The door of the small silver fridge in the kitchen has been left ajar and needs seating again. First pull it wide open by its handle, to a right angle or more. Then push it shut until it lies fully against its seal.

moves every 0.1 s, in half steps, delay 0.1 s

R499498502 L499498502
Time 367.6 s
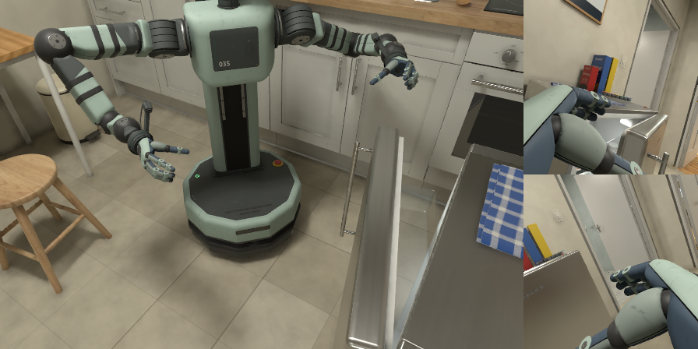C540 R444637422596521480483482403081t513490603i518589604m503590605r489590602e364588482 L578612472434523428439540569080t513510603i518411604m503411605r489410602e579635589

R514498502501498503500t500503501i500497501m500496500r500496500
R536498503502498505500t500507501i500493501m500493500r500493500
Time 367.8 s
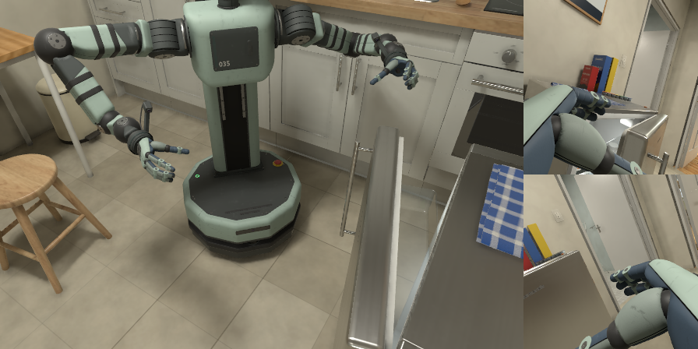C540 R445637422596521480483483403081t513490603i518589604m503589605r489590602e364588482 L578612472434523428439540569080t513510603i518411604m503411605r489410602e579635589

R559498505505496509500t500510501i500490501m500490500r500490500
R574498507508494512500t500511500i500490500m500490500r500490500
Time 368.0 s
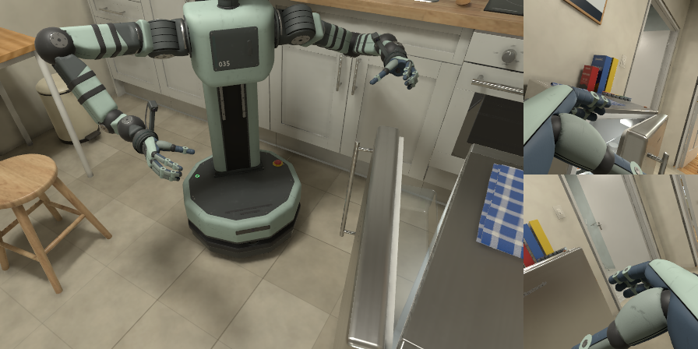C540 R450637423595524481485483403076t513495605i518583606m503584605r490584602e366587480 L578612472434523428439540569080t513510603i518411604m503411605r489410602e579635589

R589494508509494515500t500504500i500496500m500495500r500495500
R600492508509494515500t500504500i500497500m500496500r500496500
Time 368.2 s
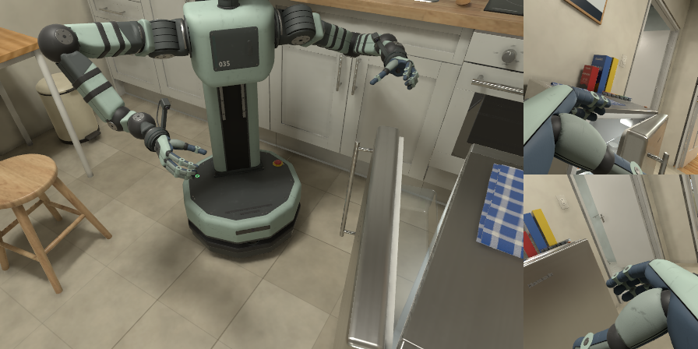C540 R458637423594529485488486402063t513502605i518577606m503578605r490578602e371584476 L578612472434523428439540569080t513510603i518411604m503411605r489410602e579635589

R606492509508492517500t500504500i500498500m500498500
R609490508510492518500t500511500i500495500m500497500
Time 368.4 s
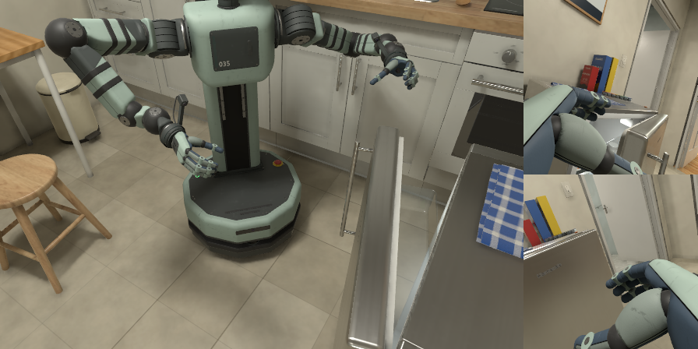C540 R470636424593535488491489401061t513503605i518576606m503576605r490576602e380579471 L578612472434523428439540569080t513510603i518411604m503411605r489410602e579635589

R609490508510492518500t500501500i500501500m500499500
R610490510510492518500i500501500
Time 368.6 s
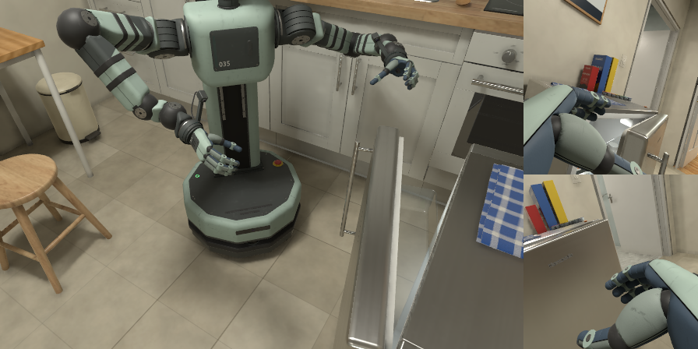C540 R479635424592539491494491401056t513506605i518574606m503575605r490575602e391572467 L578612472434523428439540569080t513510603i518411604m503411605r489410602e579635589

R610492510510492518500i500501500
R609492508510494518500
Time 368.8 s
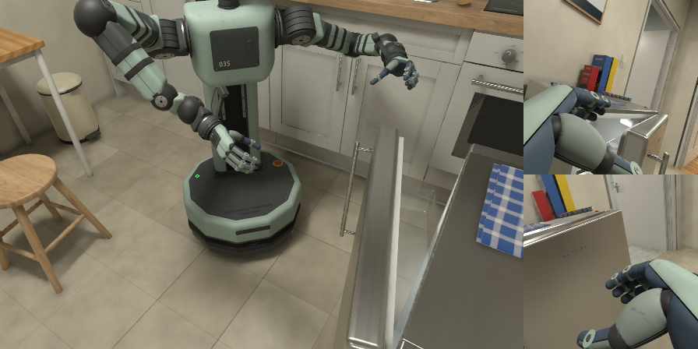C540 R494634425588547497499495400057t513506605i518575606m503575605r490575602e403566466 L578612472434523428439540569080t513510603i518411604m503411605r489410602e579635589

R607494507507496514500t500499500
R606498509505496509500t500499500
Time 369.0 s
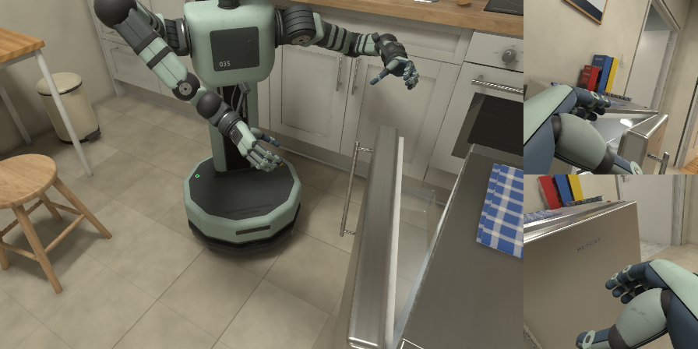C540 R503634426586551500501498400057t513505605i518575606m503575605r490575602e415561467 L578612472434523428439540569080t513510603i518411604m503411605r489410602e579635589

R598504507502498505500
R590506506
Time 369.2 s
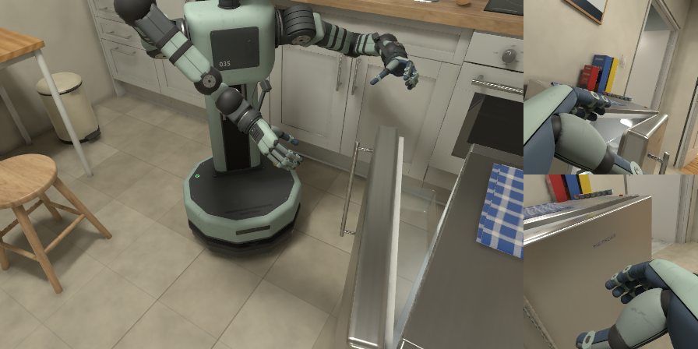C540 R518634426584554502503500400058t513504605i518575606m503575605r490575602e426560468 L578612472434523428439539569080t513510603i518411604m503411605r489410602e579635589

R578508507
R564512505
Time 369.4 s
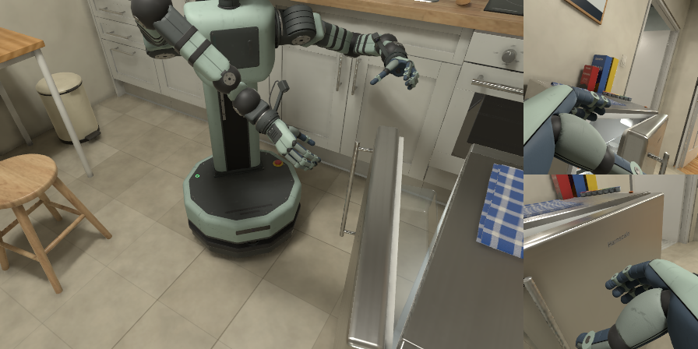C540 R525635427584555502503500400058t513504605i518575606m503575605r490575602e435562468 L578612472434523428439539569080t513510603i518411604m503411605r489410602e579635589

R548514505
R538514504
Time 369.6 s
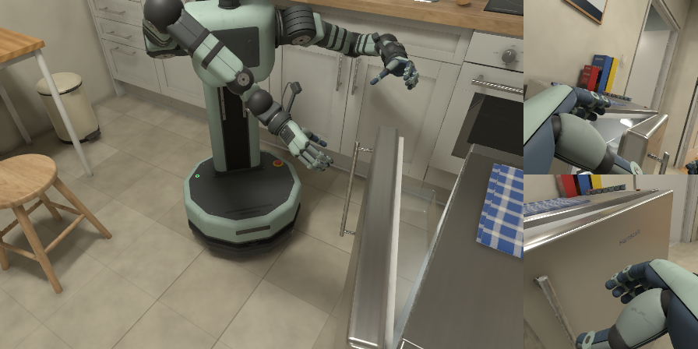C540 R534637427584555502503500400058t513504605i518575606m503575605r490575602e441565468 L578612472434523428439540569080t513510603i518411604m503411605r489410602e579635589

R523510504
R508504502
